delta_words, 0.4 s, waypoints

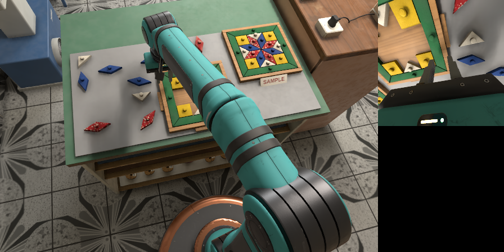R -51 740 518, 1 100 0, -98 1 -20, 31. Base. Camera 815, 4 91 41, 100 -5 0

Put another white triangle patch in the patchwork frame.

R left 84 down 12 near 38 ccw 22 B500500500
